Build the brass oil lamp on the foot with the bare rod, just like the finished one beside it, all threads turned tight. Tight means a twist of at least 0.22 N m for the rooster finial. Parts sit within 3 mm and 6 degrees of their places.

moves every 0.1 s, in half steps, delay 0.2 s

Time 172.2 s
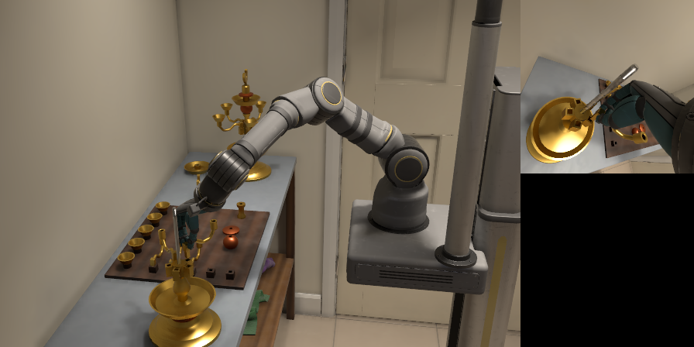C525 R458666518493599492429501571005t512531605i517549606m503548605e530606566

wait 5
R499498503500498500500
R499502503498496501500
R499504503496494502500
hold
R499504503
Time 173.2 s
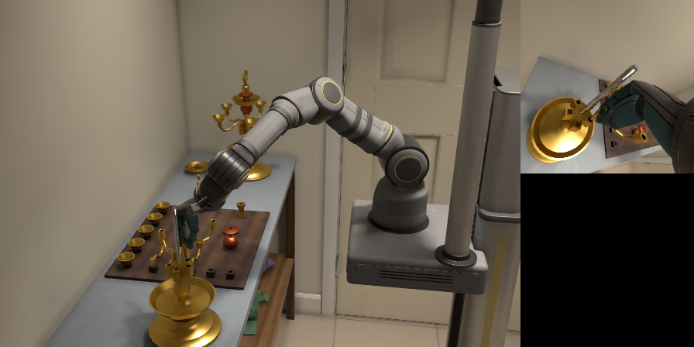C525 R458667518493599491428501570005t512531605i517549606m503548605e530606567

R501506502
R501508502
R501510502
R501512502
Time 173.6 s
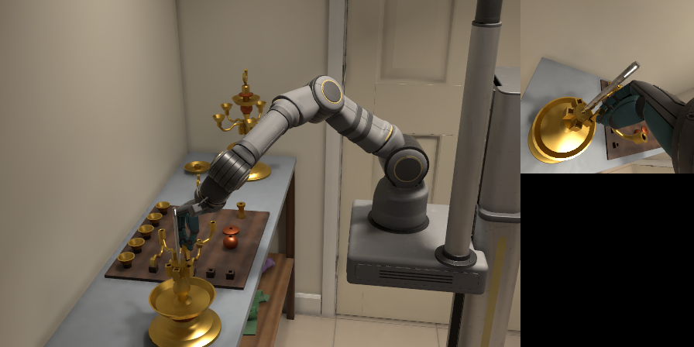C525 R458667518492599490428501569005t512531605i517549606m503548605e530605567

R499512503
R499512503
R499512503
R501514502
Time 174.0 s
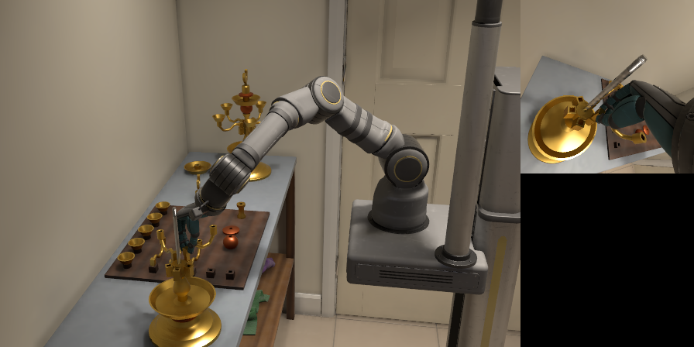C525 R458670518492599490427501569005t512531605i517549606m503548605e530606567

R501514502
R501510502
R501506502
hold
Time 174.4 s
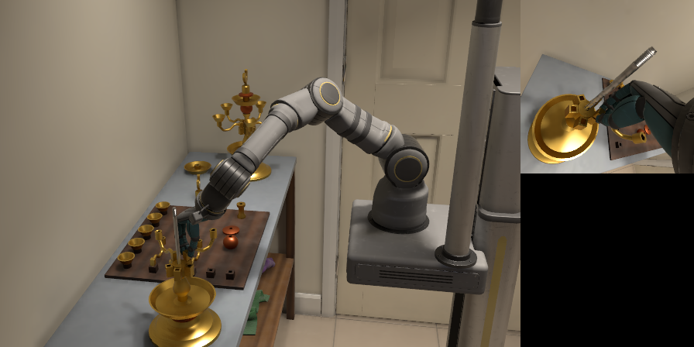C525 R458672518492599490428501569005t512531605i517549606m503548605e529606567

hold
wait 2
R497500503500488500500
R496500506500476500500
R493498508500464500500
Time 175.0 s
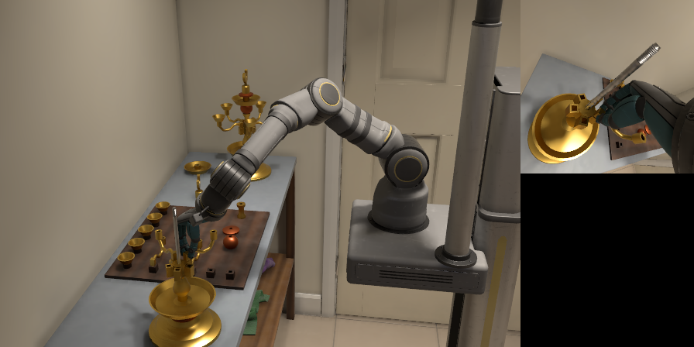C525 R458672518492599490427501569005t512531605i517549606m503548605e529607567

R491500509500456500500
R490498507500452500500e506490541
R488500508500450500500
R488500508500450500500
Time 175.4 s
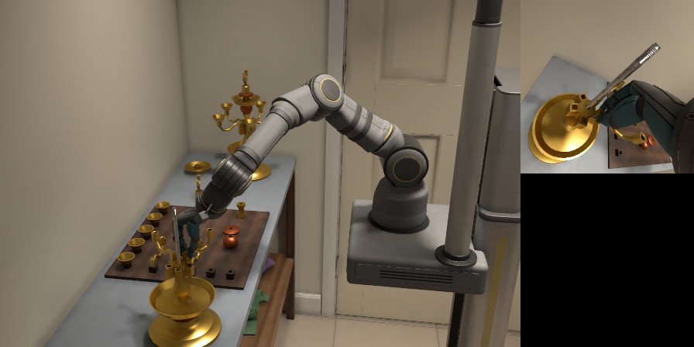C525 R457672519494599489416501554005t512531605i517549606m503548605e531604572

R487500506500452500500
R487498506500452500500
R488498503500450500500
R488500503500450500500
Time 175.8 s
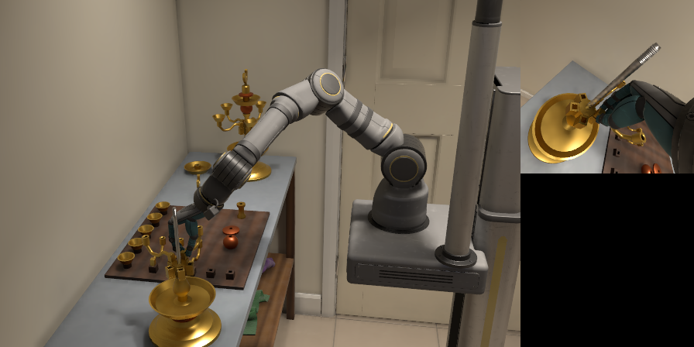C525 R455672519497599488405501530005t512530605i517549606m503548605e531604578

R487500501500450500500
R487500501498450501500e490522540
R487500501500450500500e488528541
R487500499500450500500e485534540
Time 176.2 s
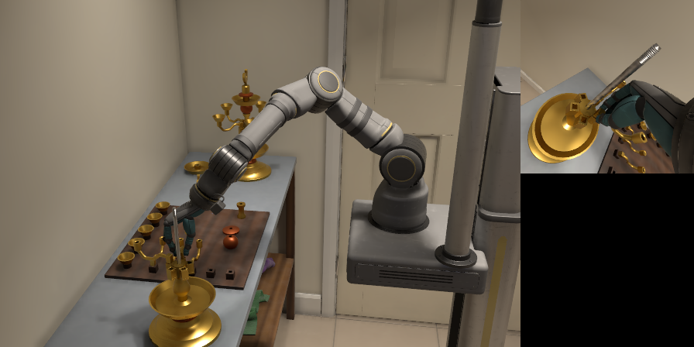C525 R454672520501599488400501504005t512531605i517549606m503548605e531605584

R487498499500452500500e483536536
R488500497498452501500
R488500497498452501500
R490500498498456501500
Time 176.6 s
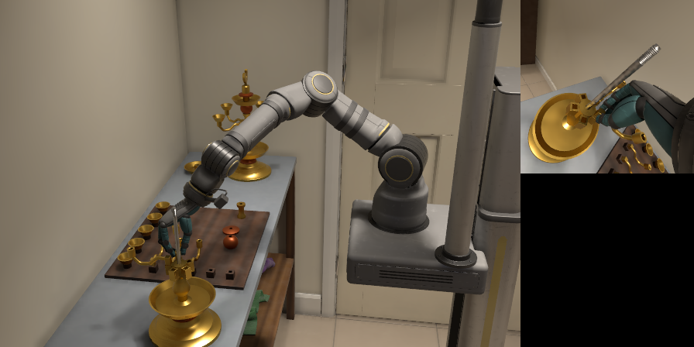C525 R452672519504599489403501478005t512530605i517549606m503548605e528611589

R492500497500462500500t502516494i500489496m500495497
Rt500505498i500496499m500498499
R497500499500486500500t500499500i500501500m500501500
Rt500499500
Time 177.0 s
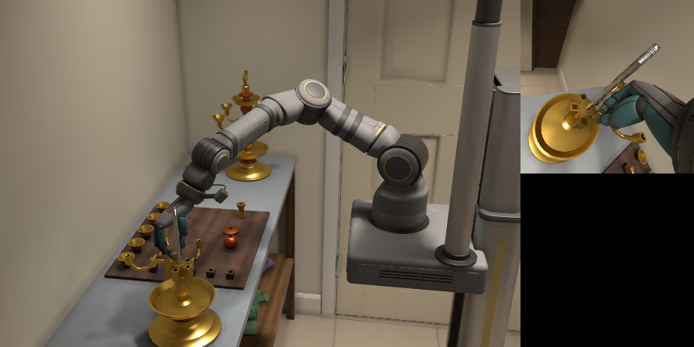C525 R450672519507599489410501456006t512530605i517549606m503548605e526616592

Rt500499500i500502500m500502500
Rt500498500i500502500m500503500
Rt501495500i500505500m500506500
Ri500503500m500504500
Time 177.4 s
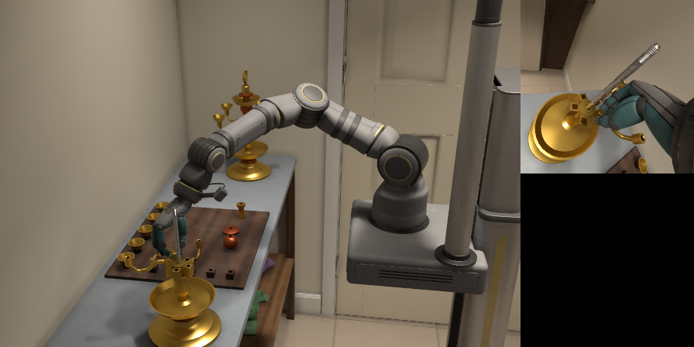C525 R450672519507599490412501452010t512528605i517551606m503550605e525617592

Rt501498499i501502499
Ri501500499
hold
hold
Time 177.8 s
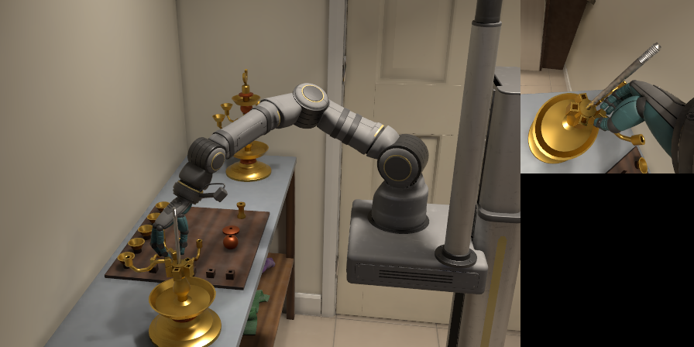C525 R450672519507599490412501452018t513524604i518555605m503554605e525617592

hold
R499480503
R498460505
R497440508
R498428510
R500418515500504500500e512480501
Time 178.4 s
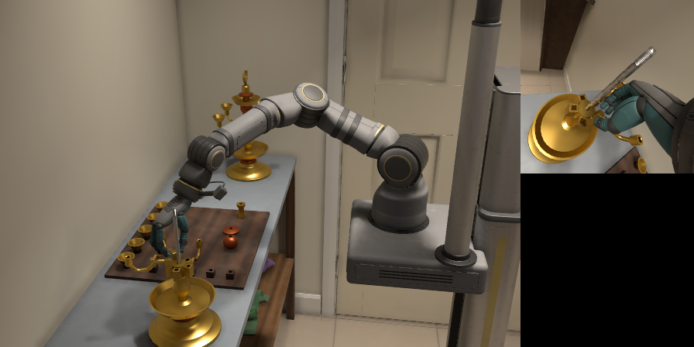C525 R450669519507599490412501452018t513524604i518555605m503554605e526616592

R504418524500508500500t500498500i500502500m500502500
R517448552499520498500
R530488581497530497500
R534528603497540497500
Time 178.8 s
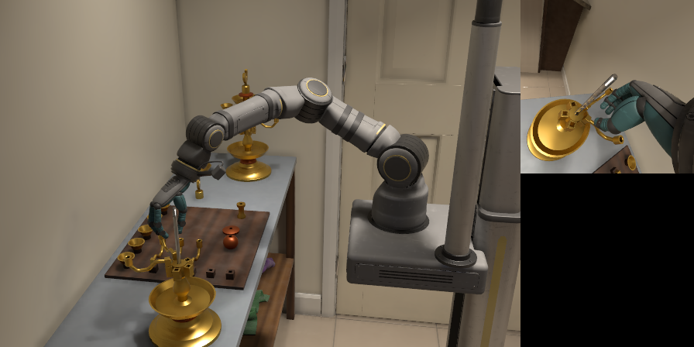C525 R450659521507599490411501454018t513524604i518555605m503555605e527613593

R531554616495544498500e567462564
R521572618494546501500e561468551
R512580618495546502500e552474538
R502586616495546502500e542478525
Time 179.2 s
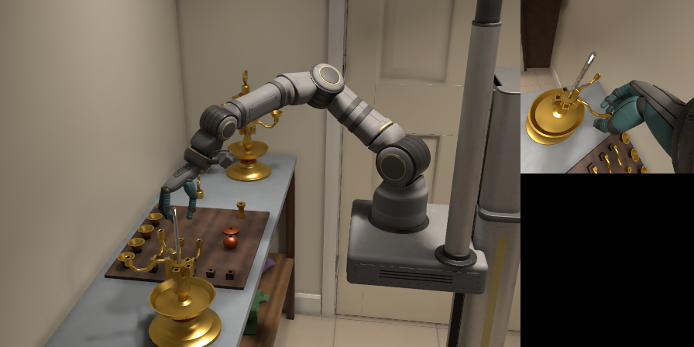C525 R454659534505599487405501470021t513522604i518556605m503556606e536607601

R497588614495544502500e528484514
R489590611492544501500e511496510
R482592605491540500500e498510510
R479598584490536498500e481524506
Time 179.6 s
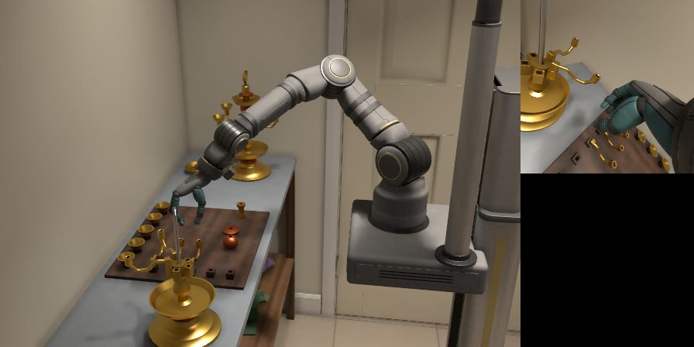C525 R455674554500598482400499497021t513522604i518557605m503556606e544603606

R478598563491528500500e470532502
R483588536496518500500
R491570513497510499500
R496544502
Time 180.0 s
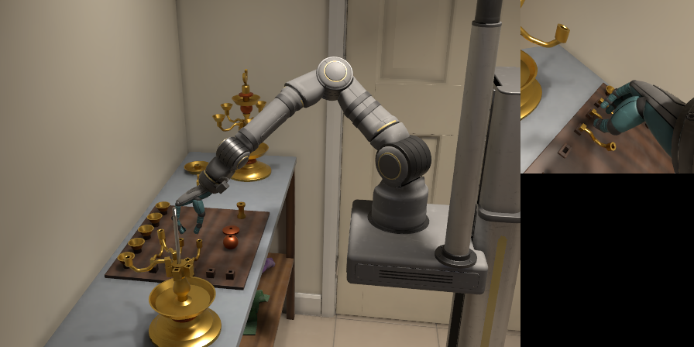C525 R451689566496597478401500516021t513522604i518557605m503556606e540607607

hold
hold
hold
hold
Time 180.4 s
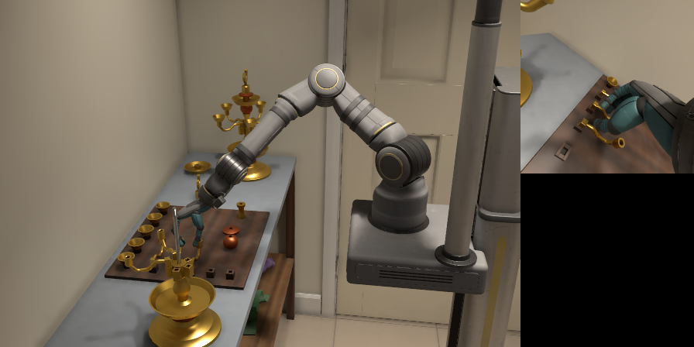C525 R451696567496597477402500519021t513522604i518557605m503556606e538609607

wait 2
R503514497
R507530492500498500500
R509544487
R509550485
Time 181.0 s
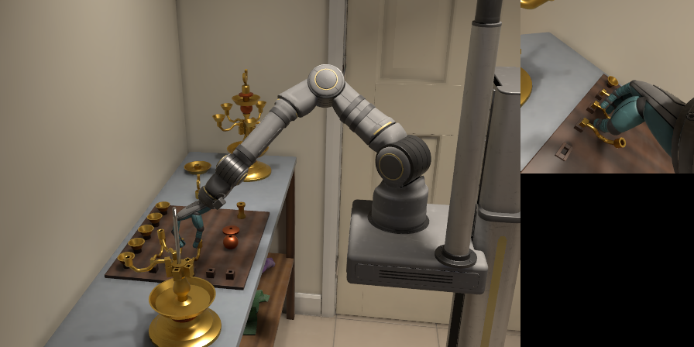C525 R451698567496597477402500519021t513522604i518557605m503556606e537610606

R505548487
R504544489500498500500
R501528493
R501516497
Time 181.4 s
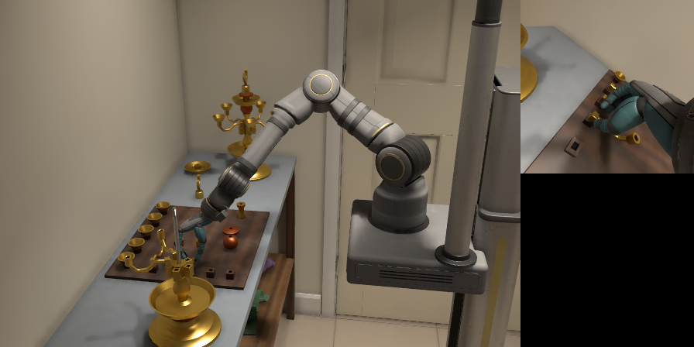C525 R452705565496597477402501518021t513522604i518557605m503556606e534614606

hold
Rt500503500i500498500m500497500
Rt500505500i500496500m500494500
Ri500496500
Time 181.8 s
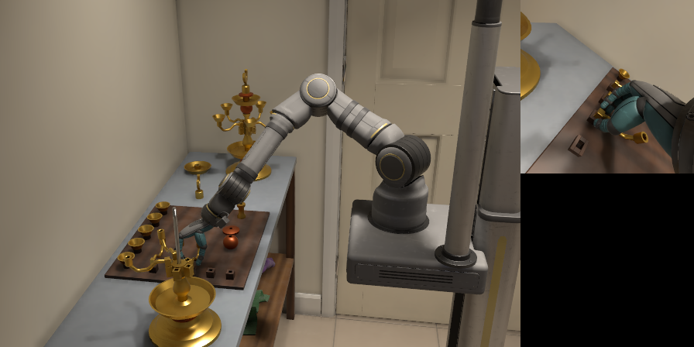C525 R452707564496597477402500517021t513522604i518556605m503556606e533615607

Rt500504500i500496500m500494499
Rt500504500i500496500m500494499
Rt500504500i500496500m500495500
Rt500499500i500495500m501500500
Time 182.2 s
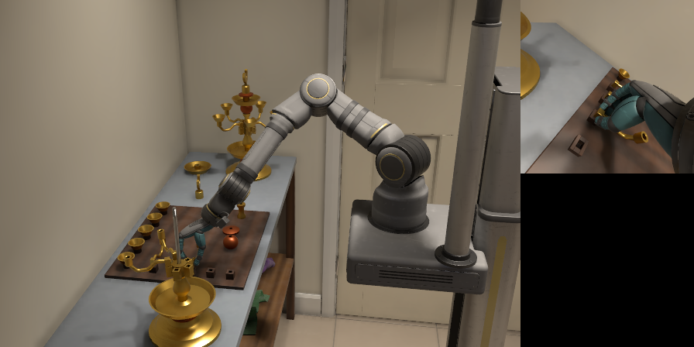C525 R452707564496597477402500517009t513528604i518551605m503549605e533615607

Rt500503499i500498499m501499499
Rt501511497i499495498m501496498
Rt502518493i499491496m500494497
Rt502519493i499489496m500493497
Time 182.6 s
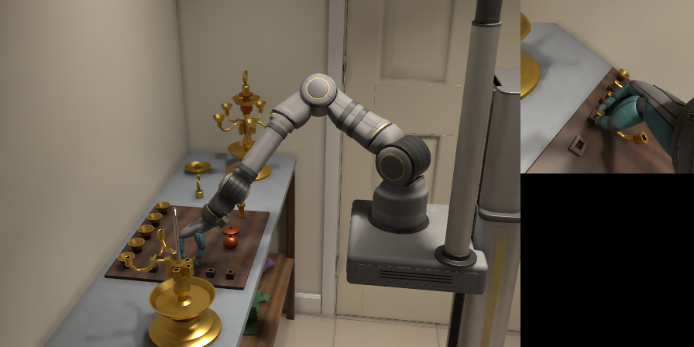C525 R452707564496597477402500517008t513528605i518549605m504548605e533615607

hold
hold
R499478498
R500458496500502500500
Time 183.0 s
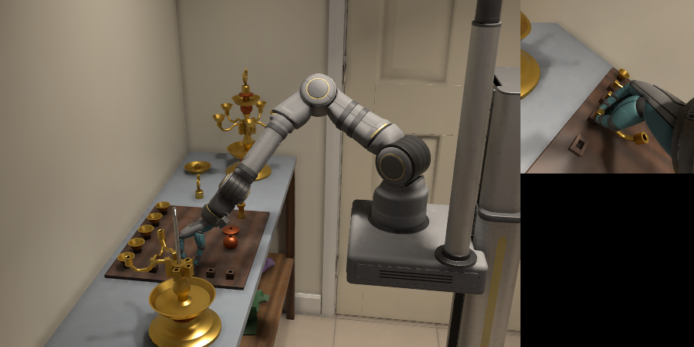C525 R452708564496597477402500517006t513530604i517549605m504547605e533615607

R503436488500506500500
R507424477501510502500
R512414455503518501500
R517404435503526501500
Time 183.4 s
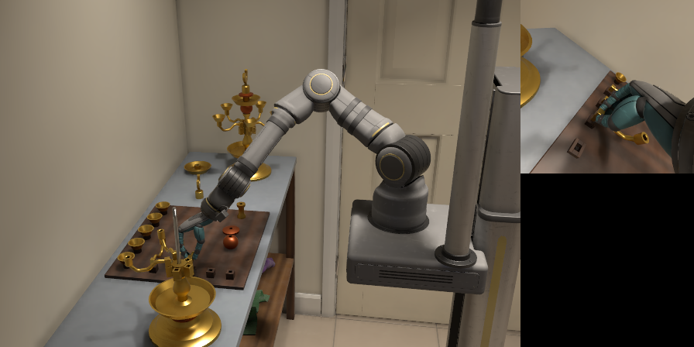C525 R452701563496597477402500519006t513530604i517549605m504547605e535612605

R520398414504536498500e513450441
R523394400504542498500
R526394394505546498500
R529392390505548498500
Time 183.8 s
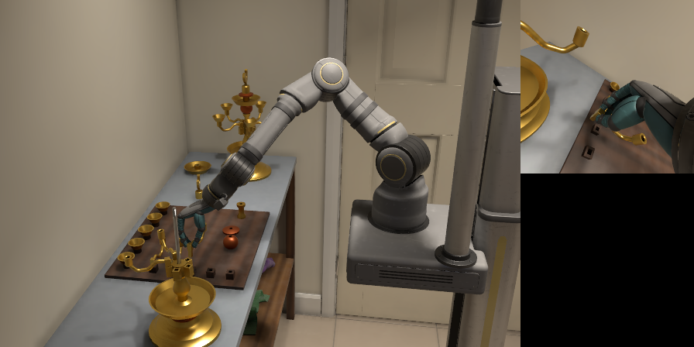C525 R455685552492598480407500536006t513530604i517549605m504547605e538602596

R536392391505546498500
R539396392503544497500
R528416393503538497500e477508420
R512446396503534497500
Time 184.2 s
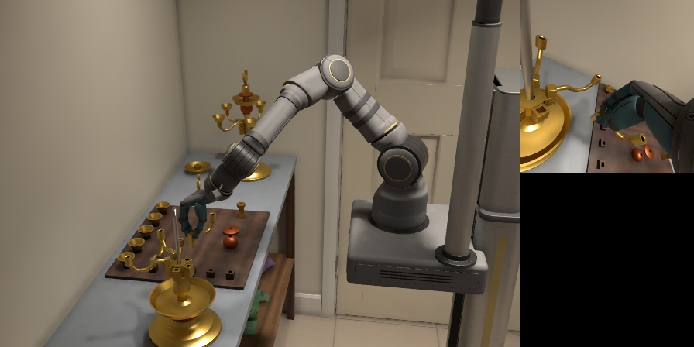C525 R459671537489598484417499555006t513530604i517549605m504547605e538598587

R492484416
R482512440
R482518466
R489514485500502500500
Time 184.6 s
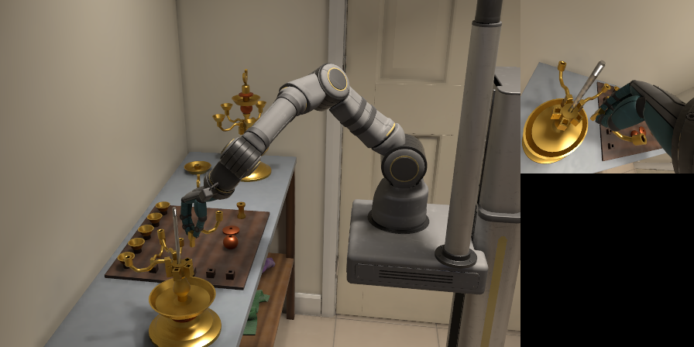C525 R460663520488599488428500569006t513530604i517549605m504547605e533602572

hold
hold
hold
hold
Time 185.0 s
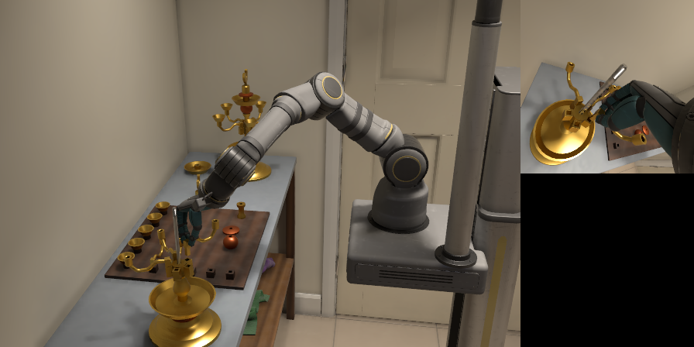C525 R459665518488599488428500570006t513530604i517549605m504547605e531604570

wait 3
R498500501501498497500
R494502501506494493500
R491504500508492490500
R492506501508492490500
R495506502506494493500
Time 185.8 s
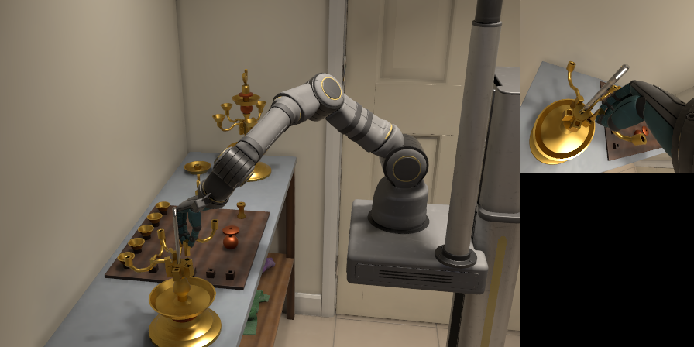C525 R458665518490599489427500569006t513530604i517549605m504547605e531605569

R498506501
R499504503
R501506502
R499508503
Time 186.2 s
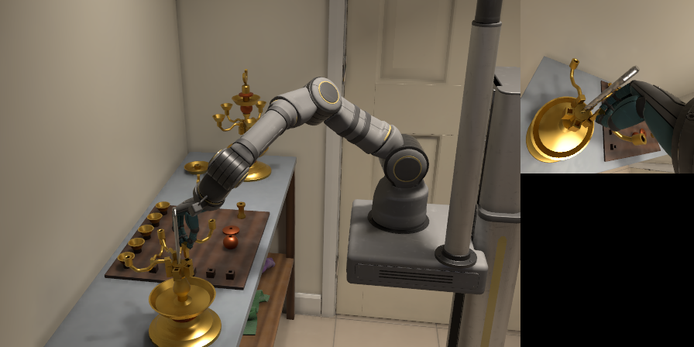C525 R458666518494600492425501566006t513530604i517549605m504547605e529607568

R501510502
R501512502
R501514502
R501498502
